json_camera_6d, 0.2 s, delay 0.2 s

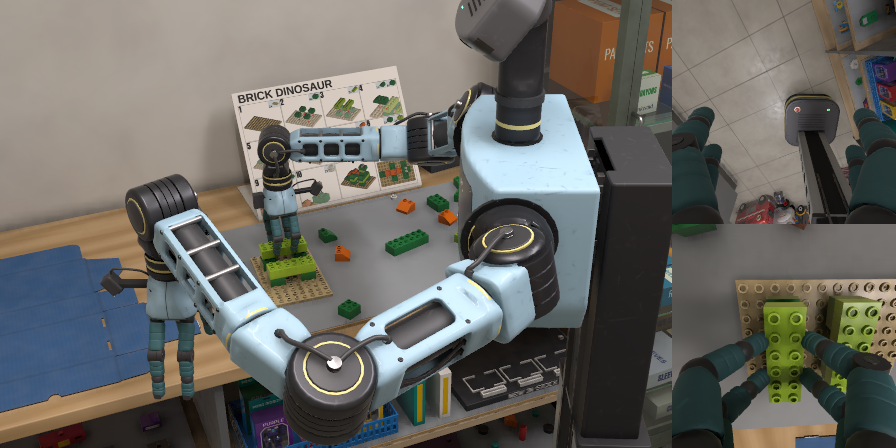R -111 39 1859, 4 88 48, 29 45 -84, 24, tips 18 -19 130, 19 21 131, -19 21 131, -19 -20 130. L -197 172 1166, 4 87 49, 9 -49 87, 112, tips 19 66 131, 19 -66 131, -19 -66 131, -19 66 131. Base. Camera 1012, -4 -87 -49
{"right": {"position": [-0.111, 0.039, 1.859], "rotation": [0.955, -0.177, 0.240, 0.295, 0.448, -0.844], "gripper": 0.024, "thumb": [0.018, -0.019, 0.130], "index": [0.019, 0.021, 0.131], "middle": [-0.019, 0.021, 0.131], "ring": [-0.019, -0.020, 0.130]}, "left": {"position": [-0.197, 0.172, 1.166], "rotation": [-0.995, -0.006, 0.095, 0.086, -0.493, 0.866], "gripper": 0.112, "thumb": [0.019, 0.066, 0.131], "index": [0.019, -0.066, 0.131], "middle": [-0.019, -0.066, 0.131], "ring": [-0.019, 0.066, 0.131]}, "base": [0.000, 0.000, 0.000]}

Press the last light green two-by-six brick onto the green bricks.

{"right": {"position": [-0.110, 0.043, 1.863], "rotation": [0.952, -0.177, 0.251, 0.304, 0.427, -0.851], "gripper": 0.010, "thumb": [0.018, 0.009, 0.116], "index": [0.019, -0.023, 0.101], "middle": [-0.019, -0.022, 0.102], "ring": [-0.019, 0.022, 0.102]}, "left": {"position": [-0.197, 0.172, 1.166], "rotation": [-0.995, -0.005, 0.096, 0.086, -0.493, 0.866], "gripper": 0.112, "thumb": [0.019, 0.066, 0.131], "index": [0.019, -0.066, 0.131], "middle": [-0.019, -0.066, 0.131], "ring": [-0.019, 0.066, 0.131]}, "base": [0.000, 0.000, 0.000]}
